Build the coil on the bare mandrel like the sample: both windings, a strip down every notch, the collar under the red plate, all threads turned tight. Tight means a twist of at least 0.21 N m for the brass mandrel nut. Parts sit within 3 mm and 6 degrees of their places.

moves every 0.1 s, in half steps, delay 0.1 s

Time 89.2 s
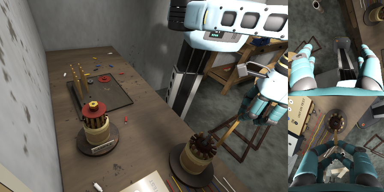C539 R579564312499600501543500590004t519490630i519510631m481506630r481495630e534518374 L649534361500600500400500492112t519566631i519434631m481434631r481566631e709497407

R500502503498500499500
hold
hold
hold
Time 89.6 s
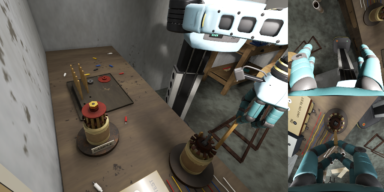C539 R579565312500600500543500590004t519490630i519510631m481506630r481495630e534519374 L650534361500600500400500492112t519566631i519434631m481434631r481566631e709497407

hold
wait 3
R496498505
hold
R496500505
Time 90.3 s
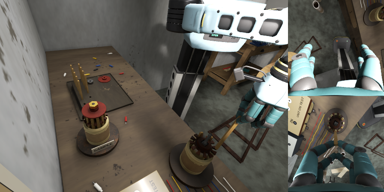C539 R579565312500600500543500590004t519490630i519510631m481506630r481495630e533519374 L650534361500600500400500492112t519566631i519434631m481434631r481566631e709497407

hold
hold
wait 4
R497506503503500500500
R496516505504500498500
